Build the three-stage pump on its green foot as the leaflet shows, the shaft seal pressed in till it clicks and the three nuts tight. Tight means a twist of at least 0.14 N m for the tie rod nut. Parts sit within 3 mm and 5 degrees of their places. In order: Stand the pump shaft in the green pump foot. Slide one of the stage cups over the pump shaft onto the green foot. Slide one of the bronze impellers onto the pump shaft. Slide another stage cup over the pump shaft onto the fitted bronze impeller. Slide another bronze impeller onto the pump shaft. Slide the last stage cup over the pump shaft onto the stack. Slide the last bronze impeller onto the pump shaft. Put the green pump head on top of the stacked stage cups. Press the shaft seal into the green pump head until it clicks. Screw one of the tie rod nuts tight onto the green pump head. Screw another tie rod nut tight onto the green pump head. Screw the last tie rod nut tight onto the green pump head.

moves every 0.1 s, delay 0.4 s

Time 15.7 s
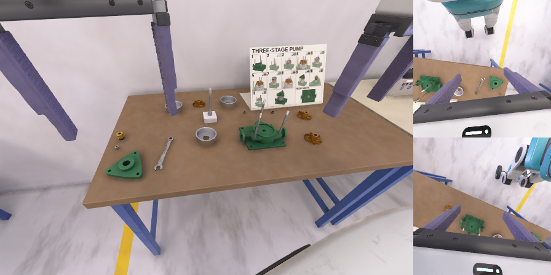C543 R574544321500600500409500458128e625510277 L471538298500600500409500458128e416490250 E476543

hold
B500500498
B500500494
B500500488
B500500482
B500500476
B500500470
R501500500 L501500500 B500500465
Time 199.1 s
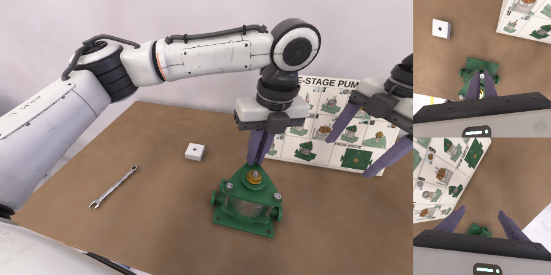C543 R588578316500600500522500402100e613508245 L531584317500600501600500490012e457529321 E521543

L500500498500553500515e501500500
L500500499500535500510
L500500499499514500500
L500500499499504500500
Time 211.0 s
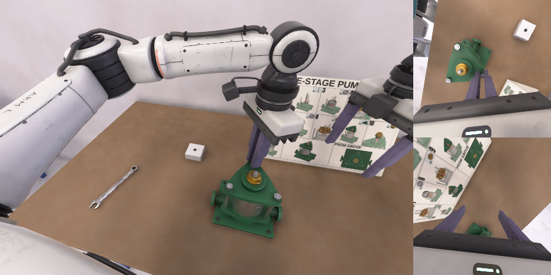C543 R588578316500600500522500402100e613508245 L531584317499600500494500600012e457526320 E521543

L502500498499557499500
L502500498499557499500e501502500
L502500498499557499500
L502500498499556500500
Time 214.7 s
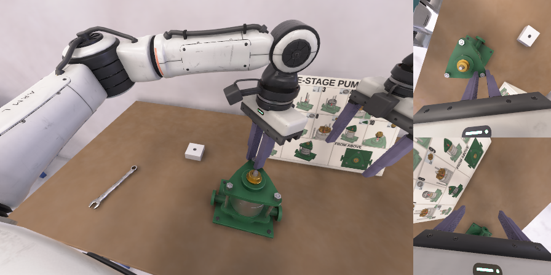C543 R588578316500600500522500402100e612508245 L531584317500600500441500581022e457524320 E521543

L500500500500444500500
L500500500500444500500
L500500500500448500478e500492498
L500500500500466500500
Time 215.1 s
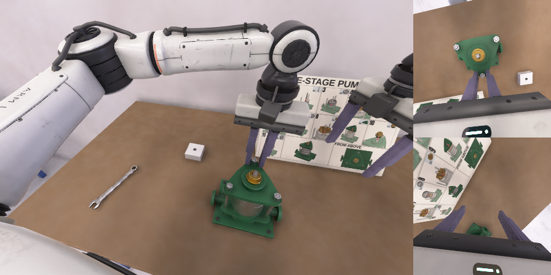C543 R588578316500600500522500402100e613508245 L531585317500600500400500507022e456523320 E521543

L500500499500486500500
L500500500500496500500
hold
hold
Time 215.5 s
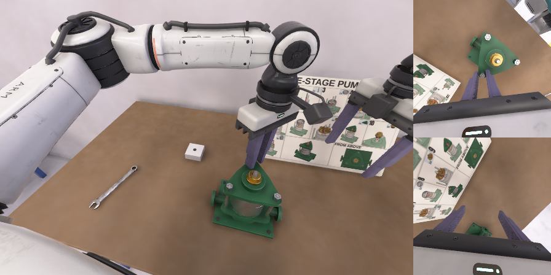C543 R588578316500600500522500402100e613508245 L531585316500600500421500439022e456520319 E521543

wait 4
L500499501
hold
hold
L500499501500525500500
L500499501500549500500
L500499501500557500500e500504501
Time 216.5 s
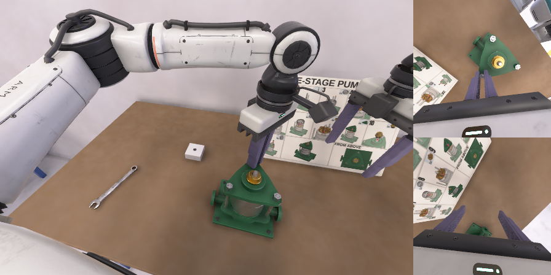C543 R588578316500600500522500402100e613508245 L531585316500600500423500437012e456520319 E521543

L501499501500558500500
L501499501500558500500
L501499501500558500500
L501499501500558500500e500505501
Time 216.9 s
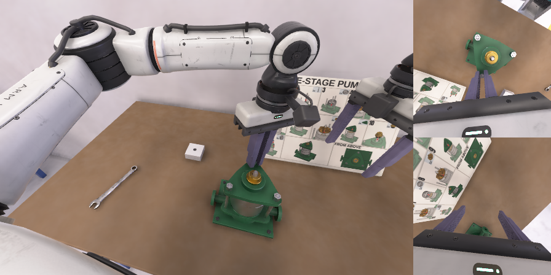C543 R588578316500600500522500402100e613508245 L531585316500600500400500491012e456522320 E521543

L502499501500558500500
L502499501500558500500e501503500
L502499501500558500500
L502499501500558499500
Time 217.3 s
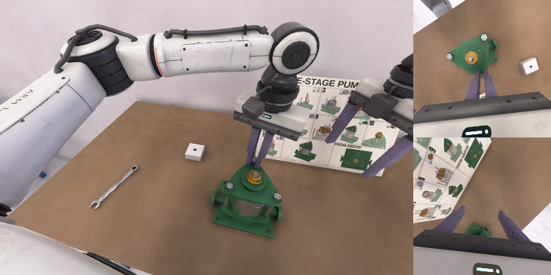C543 R588578316500600500522500402100e613508245 L531585316500600500430500571012e457525320 E521543

L502499500500559499500e501504501
L502499500500559499500
L502499500500558499500e501501500
L502499499500558500500
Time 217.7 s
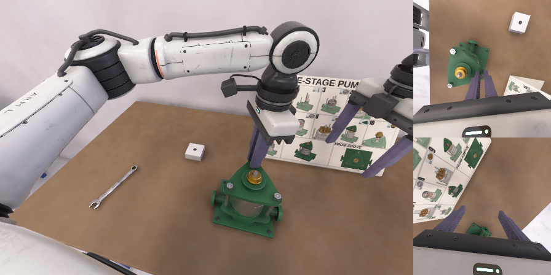C543 R588578316500600500522500402100e613508245 L531585317499600500511500599012e457527321 E521543

L502499499499558500500
L502499499499558500500
L502499499500558499500e501500500
L501499499500558499500
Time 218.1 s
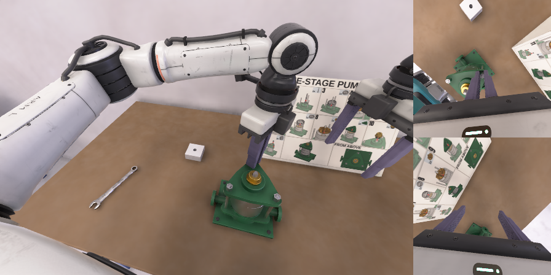C543 R588578316500600500522500402100e613508245 L531585317499600501585500553012e457528321 E521543

L501499499499556500500
L501499499499541500500
L500499499500525500500
L500499499500518499500
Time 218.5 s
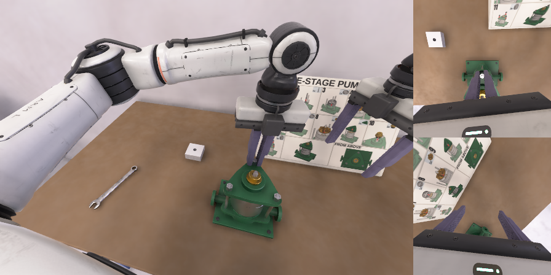C543 R588578316500600500522500402100e613508245 L531585317500600501595500469012e457530321 E521543

L500499499500516500500
L500500499500516500500
L500500500500515500500
L500500500500510500500
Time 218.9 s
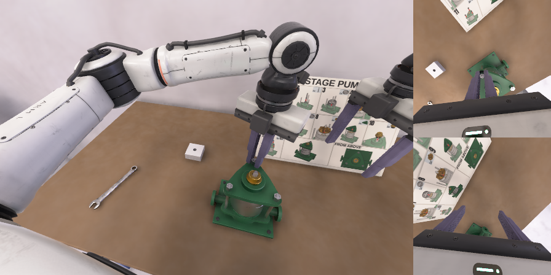C543 R588578316499600500522500402100e612508245 L531585317500600500571500430013e457531321 E521543

hold
hold
L500500500500501500514
L500500500500501500510
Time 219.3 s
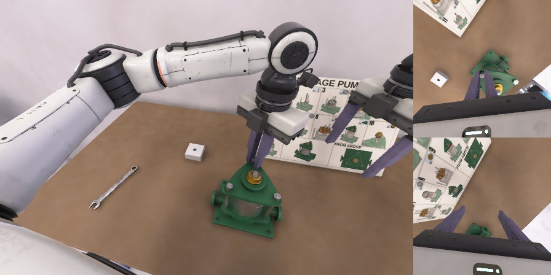C543 R588578316500600500522500402100e613508245 L531585317500600500557500418013e457532321 E521543

hold
hold
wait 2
L500498499e499496500
L501487497500499500500e501490499
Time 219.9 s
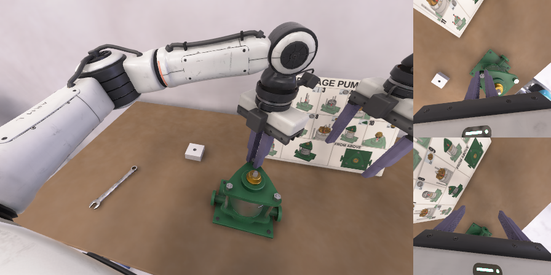C543 R588578316500600500522500402100e613508245 L531585317500600500556500417023e457532321 E521543

L502477495500495500500e505485497
L503478490500481500500e503478496
L504482486500467500500e503475495
L504485484500461500500e505480495
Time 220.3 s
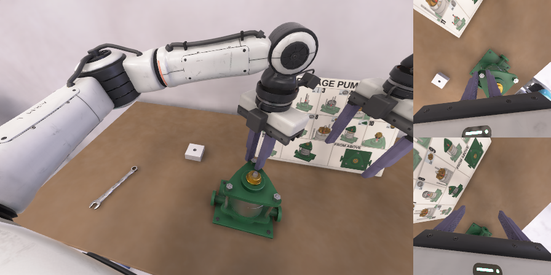C543 R588579316500600500522500402100e613508245 L531583316500600500556500417023e458530321 E521543

L505488482500460500505e507486495
L506490481500459500500e508489495
L505493479499459500500e508490495
L506499478499459500500e508491495
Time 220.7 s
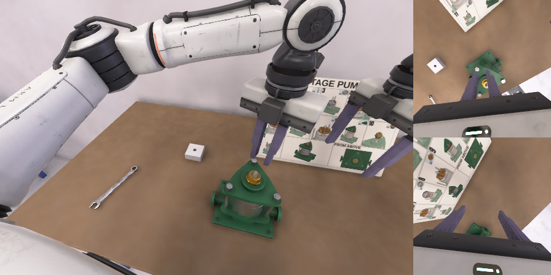C543 R588579316500600500522500402100e613508245 L533574311500600500586500449023e459521319 E521543

L506505478500460500506e509492495
L505510480500461500500e507495496
L505513484500462500497e506497497
L504512487499469500500e506499498
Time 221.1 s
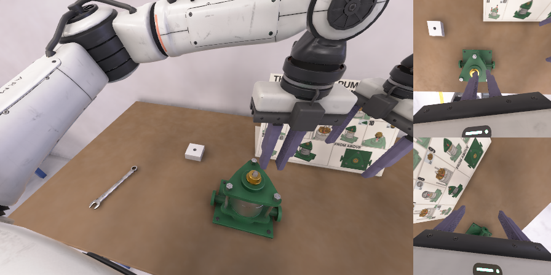C543 R588578316500600500522500402100e613508245 L536571301500600500600500509028e463516317 E521543

L502510490499478500500e504500499
L501506494500489500500
L501502498500497500500
hold
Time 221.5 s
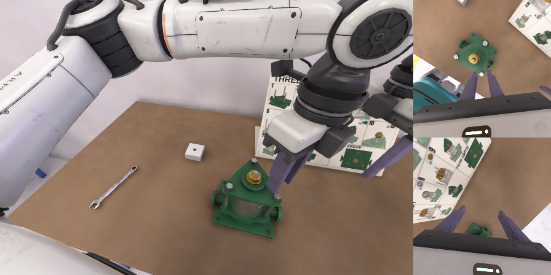C543 R588578316499600500522500402100e613508245 L538576294500600500580500560029e466514315 E521543

hold
hold
hold
L500506501500497500500
L500512501500495500500
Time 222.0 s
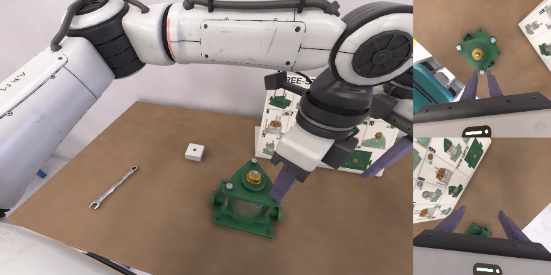C543 R588579316500600500522500402100e613508245 L538578292500600500573500568026e467514315 E521543

L500514500
L500512500
L500509500
L500506500500500500474
hold
